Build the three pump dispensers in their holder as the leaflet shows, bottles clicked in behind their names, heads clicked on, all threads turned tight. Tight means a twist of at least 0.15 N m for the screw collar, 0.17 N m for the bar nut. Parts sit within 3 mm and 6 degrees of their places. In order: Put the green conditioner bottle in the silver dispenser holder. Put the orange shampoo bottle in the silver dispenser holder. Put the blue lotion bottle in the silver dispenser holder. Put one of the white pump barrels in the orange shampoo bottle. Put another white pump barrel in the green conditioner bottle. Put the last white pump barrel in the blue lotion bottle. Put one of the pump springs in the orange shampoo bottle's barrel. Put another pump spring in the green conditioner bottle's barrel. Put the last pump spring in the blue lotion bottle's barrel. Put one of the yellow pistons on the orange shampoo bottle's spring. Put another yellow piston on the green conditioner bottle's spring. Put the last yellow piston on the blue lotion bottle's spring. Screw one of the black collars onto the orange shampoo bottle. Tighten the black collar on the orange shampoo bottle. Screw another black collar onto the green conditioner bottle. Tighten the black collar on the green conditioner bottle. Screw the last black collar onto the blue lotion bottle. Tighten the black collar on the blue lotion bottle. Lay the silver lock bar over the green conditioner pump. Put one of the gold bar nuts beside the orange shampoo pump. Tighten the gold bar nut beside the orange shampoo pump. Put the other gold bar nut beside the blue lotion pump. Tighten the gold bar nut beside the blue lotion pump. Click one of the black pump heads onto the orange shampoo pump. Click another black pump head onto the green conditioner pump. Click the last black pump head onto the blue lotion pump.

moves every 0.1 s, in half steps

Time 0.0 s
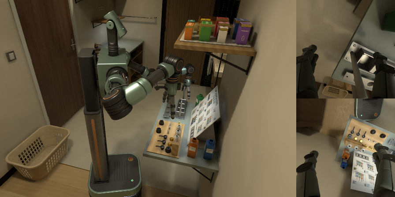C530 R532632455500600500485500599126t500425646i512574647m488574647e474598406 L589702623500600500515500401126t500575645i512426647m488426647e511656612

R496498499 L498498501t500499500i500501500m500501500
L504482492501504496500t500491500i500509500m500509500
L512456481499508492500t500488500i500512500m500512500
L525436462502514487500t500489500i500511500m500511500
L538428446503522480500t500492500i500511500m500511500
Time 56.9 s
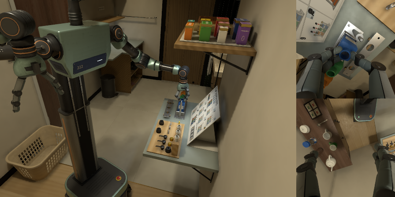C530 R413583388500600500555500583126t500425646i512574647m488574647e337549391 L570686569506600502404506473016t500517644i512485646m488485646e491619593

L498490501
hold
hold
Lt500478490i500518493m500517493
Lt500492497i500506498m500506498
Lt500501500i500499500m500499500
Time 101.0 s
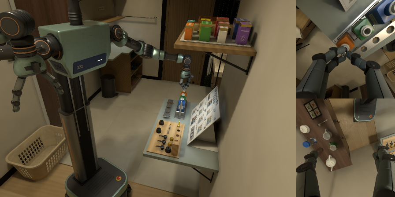C530 R413583388500600500555500583126t500425646i512574647m488574647e337549391 L578677603504600503414505449000t500509645i512492646m488494647e498604603

L497526499
L498512501
hold
hold
hold
Li500503499
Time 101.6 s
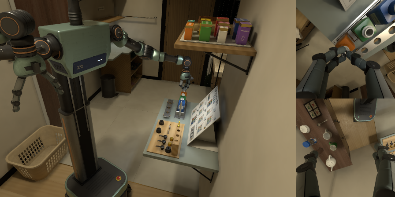C530 R413583388500600500555500583126t500425646i512574647m488574647e337549391 L578679603504600503414505449000t500510645i512492646m488494646e498606601

Lt500499499i500500499m500499499
Lt500506500i500493500m500491500
Lt500511500i500489500m500487500
Lt500511501i500489501m500487501
Lt500507500i500492500m500490500
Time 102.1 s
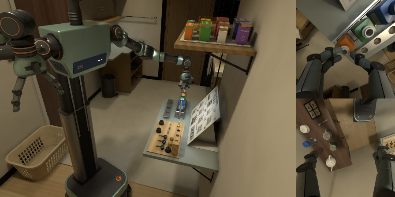C530 R413583388500600500555500583126t500425646i512574647m488574647e337549391 L579679603504600503414505449021t500520646i512482647m488482647e498606601

Li500497500m500496500
Lm500499500
L498494501
L495470498
L490444491
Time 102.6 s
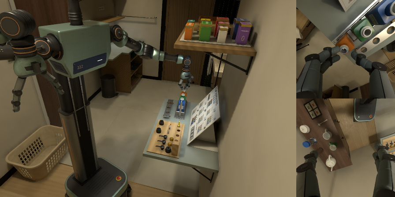C530 R413583388500600500555500583126t500425646i512574647m488574647e337549391 L578676603504600503414505449025t500521645i512480646m488480647e498605602

L481438475499502498500
L468448456498504501500
L453470434498510501500
L444488418500514500500
L439502411500516500500
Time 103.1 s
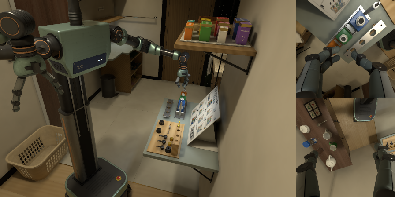C530 R413583388500600500555500583126t500425646i512574647m488574647e337549391 L568667587505600503410505456025t500521645i512480646m488480647e492597613

L440510409498516501500
L444518412498516501500
L447524410499516503500
L454530410499518503500
L460534410498516501500
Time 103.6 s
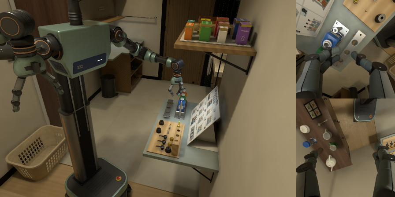C530 R413583388500600500555500583126t500425646i512574647m488574647e337549391 L555674563504600502405504470025t500521645i512480646m488480647e487609608

L464538411500516500500
L468542409500516500500
L470548409500518500500
L473550412500516500500
L477552411500516500500
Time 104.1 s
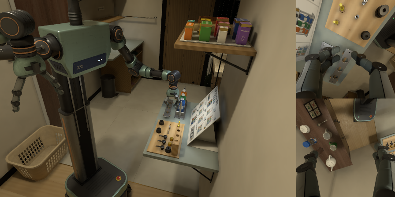C530 R413583388500600500555500583126t500425646i512574647m488574647e337549391 L547686540504600501401504484025t500521645i512480646m488480647e480631585

L480554412499516498500
L480558414499516498500
L480556420500516500500
L484554438500512500500
L489550457500510500500
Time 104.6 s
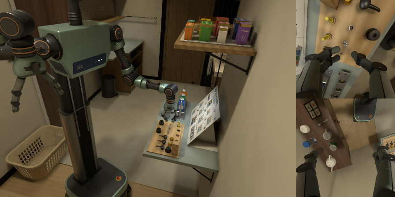C530 R413583387500600500555500583126t500425646i512574647m488574647e337549391 L543701519504600501400504497025t500521645i512480646m488480647e473640561

L495530480
hold
hold
hold
hold
hold
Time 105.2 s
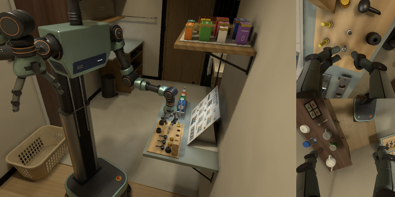C530 R413583388500600500555500583126t500425646i512574647m488574647e337549391 L543703517504600501400504499025t500521645i512480646m488480647e472640558

L499498504
hold
L499500504
hold
hold
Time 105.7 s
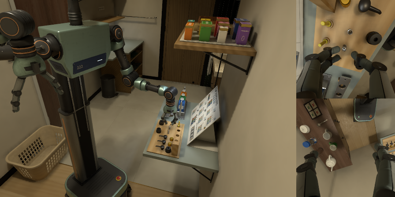C530 R413583388500600500555500583126t500425646i512574647m488574647e337549391 L543704518504600501400504499025t500521645i512480646m488480647e472640558

hold
L501516502
L501534502
L501538502
L501530502
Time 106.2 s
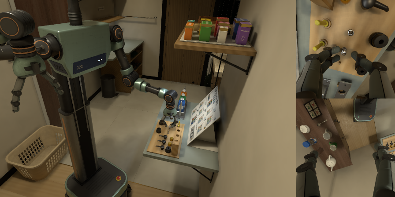C530 R413583388500600500555500583126t500425646i512574647m488574647e337549391 L543710518504600501400504499025t500521645i512480646m488480647e473640557

L501516502
hold
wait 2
Lt500496500i500505500m500505500
hold
Lt500496500i500505500m500505500
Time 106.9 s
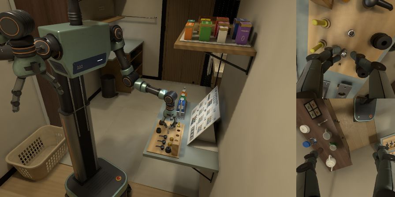C530 R413583388500600500555500583126t500425646i512574647m488574647e337549391 L543711518504600501400504499021t500520645i512482647m488482647e473640557

Lt500496500i500505500m500505500
Lt500496500i500505500m500505500
Lt500496500i500505500m500505500
Lt500496500i500505500m500505500
Lt500496500i500505500m500505500
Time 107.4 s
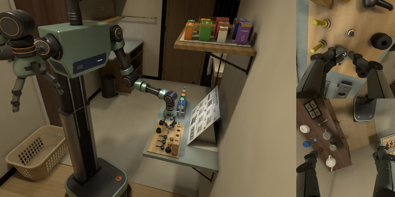C530 R413583388500600500555500583126t500425646i512574647m488574647e337549391 L543711518504600501400504499007t500513645i512489647m488489647e473640557

Lt500496500i500505500m500505500
Lt500501500i500505500m500501500
Lt500498499i500502499m500502499
Lt500494497i500504497m500505497
L499482504
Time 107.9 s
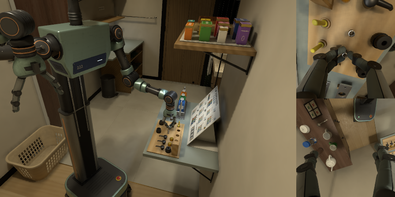C530 R413583388500600500555500583126t500425646i512574647m488574647e337549391 L543711518504600501400504499002t500511645i512493646m488492647e473640557

L501454508t500494498i500504498m500505498
L504432524499498498500
L509424550500494500500
L510424571500492500500t500495498
L515432584498490501500
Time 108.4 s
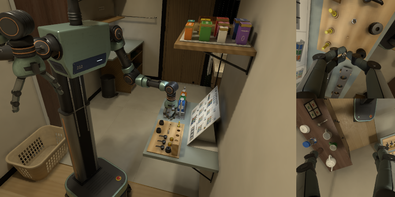C530 R413583387500600500555500583126t500425646i512574647m488574647e337549391 L545697524505600501400505496000t500510645i512493646m488493646e474638568

L517440590498490501500
L520444588501490502500
L525446589501490502500
L527450588500490500500
L534454590500492500500
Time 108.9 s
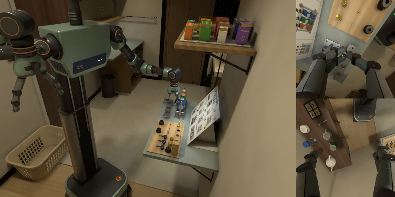C530 R413583388500600500555500583126t500425646i512574647m488574647e337549391 L551681549505600501401505486000t500510645i512493646m488493646e482625594

L538462589500492500500
L546468590500490500500
L553476590500490500500
L558484586500490500500
L561488584500490500500
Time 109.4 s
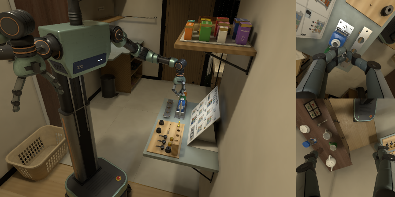C530 R413583388500600500555500583126t500425646i512574647m488574647e337549391 L564674572504600501403504478000t500510645i512493646m488493646e490609606

L554490576502492499500
L546492564502494499500
L530494543502496499500
L511496519
hold
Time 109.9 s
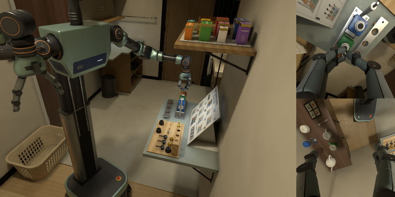C530 R413583388500600500555500583126t500425646i512574647m488574647e337549391 L574673586503600502404504473000t500510645i512493646m488493646e495606604

L498498501
L498498501
hold
hold
hold
L497498499
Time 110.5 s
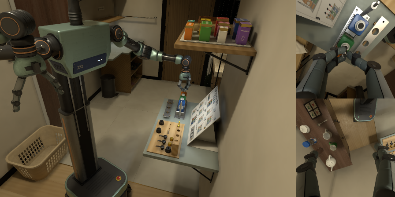C530 R413583388500600500555500583126t500425646i512574647m488574647e337549391 L574673586504600502404504473000t500510645i512493646m488493646e495607604

hold
hold
hold
L498514501
L498530501
L498534501
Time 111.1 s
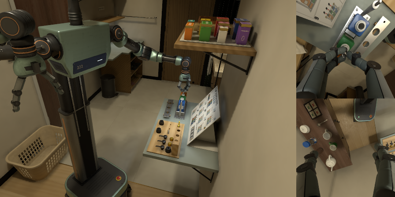C530 R413583388500600500555500583126t500425646i512574647m488574647e337549391 L574676586504600502404504473000t500510645i512493646m488493646e495608602

L498526501
hold
L496502501
hold
hold
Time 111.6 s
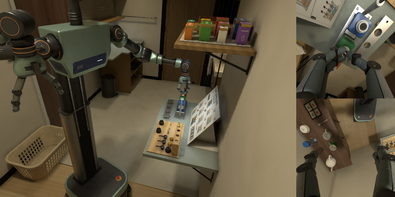C530 R413583388500600500555500583126t500425646i512574647m488574647e337549391 L574679586504600502404504473000t500510645i512493646m488493646e494610601

hold
Lt500499499i500500499m500500499
Lt500506500i500493500m500492500
Lt500510501i500488501m500487501
Lt500510501i500488501m500487501
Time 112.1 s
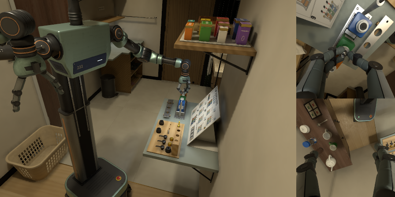C530 R413583388500600500555500583126t500425646i512574647m488574647e337549391 L574679586504600502404504473006t500513645i512490646m488490646e494610601

Li500490501m500490501
Li500496500m500496500
Li500499500m500499500
L498492501m500501500
L497464497
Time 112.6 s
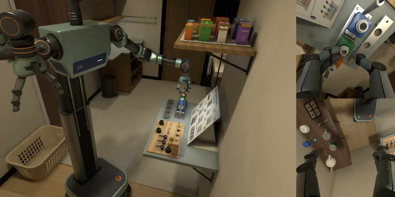C530 R413583388500600500555500583126t500425646i512574647m488574647e337549391 L574679586504600502404504473025t500521646i512479647m488479647e494610601

L495432491
L486422473499502498500
L475436452498504501500
L463464426498506501500
L459490408500508500500
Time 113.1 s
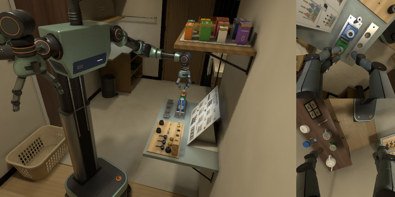C530 R413583388500600500555500583126t500425646i512574647m488574647e337549391 L570664576504600502403505476025t500521646i512480647m488480647e494604606

L457516401500508500500
L456530399498508501500
L457540403498508501500
L459544406500510500500
L457550407500510500500
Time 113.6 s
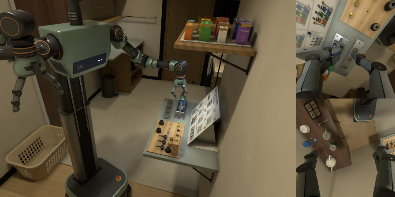C530 R413583388500600500555500583126t500425646i512574647m488574647e337549391 L559672550504600501402504483025t500521646i512480647m488480647e489622591

L457552407500510500500
L460554410500508500500
L459556408500508500500
L458556411500510500500
L459554413499510498500
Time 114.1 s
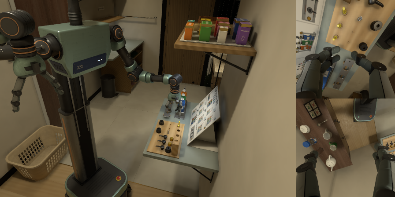C530 R413583388500600500555500583126t500425646i512574647m488574647e337549391 L549687526504600501400504491025t500521646i512480647m488480647e479636568

L460556410497508499500
L461558414498508501500
L470556432500508500500
L477554453
L491532480499502498500
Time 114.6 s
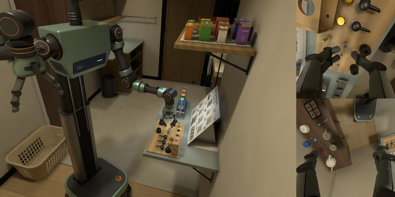C530 R413583387500600500555500583126t500425646i512574647m488574647e337549391 L540702506504600501400504498025t500521646i512480647m488480647e471640549

L496512495
hold
hold
hold
hold
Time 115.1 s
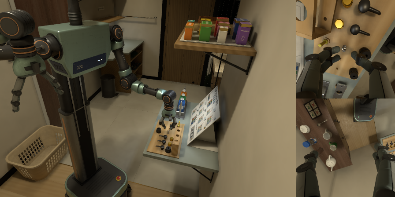C530 R413583388500600500555500583126t500425646i512574647m488574647e337549391 L540703505505600500400505498025t500521646i512480647m488480647e470640548

L501498504
hold
hold
hold
L499518504
L499536504
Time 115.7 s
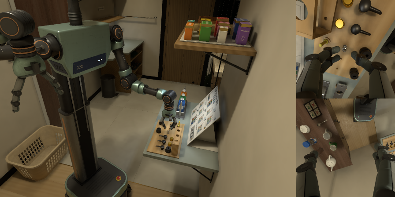C530 R413583388500600500555500583126t500425646i512574647m488574647e337549391 L540705506505600500400505498025t500521646i512480647m488480647e470640548

L499540504
L501530502
L501516502
hold
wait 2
Lt500495500i500505500m500505500
